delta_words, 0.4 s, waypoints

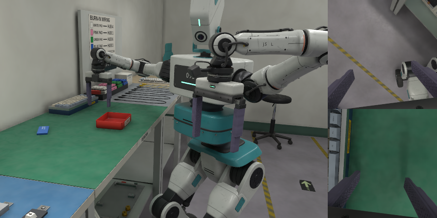R -328 367 1495, 0 100 1, 97 1 -26, 99. L 150 280 764, 0 100 0, -63 0 77, 128. Base. Camera 403, 1 25 97, 100 -3 0

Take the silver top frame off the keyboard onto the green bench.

R right 2 down 12 near 1 tipaway 0 open 1 L right 0 B500500500
